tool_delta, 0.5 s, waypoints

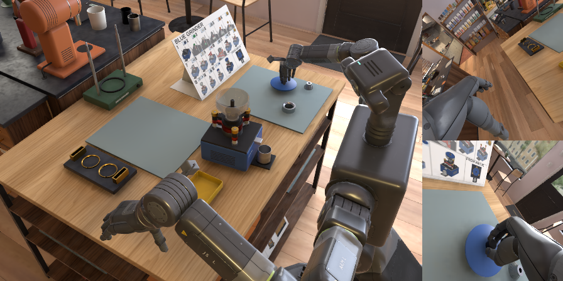R 310 1094 1586, 0 100 -1, -4 1 100, 14, tips 15 32 124, 21 62 126, 3 62 125, -12 55 122, -28 57 109. L -168 733 498, 0 100 0, 90 0 -44, 96, tips 15 12 123, 21 -106 124, 4 -106 125, -13 -107 122, -28 -104 102. Base. Camera 1142, -2 68 73, 100 2 0

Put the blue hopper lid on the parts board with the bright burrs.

R501501516499500501486t502525491i498484494m501491496r500500500l500500500 L499500500500500500500 B500500500
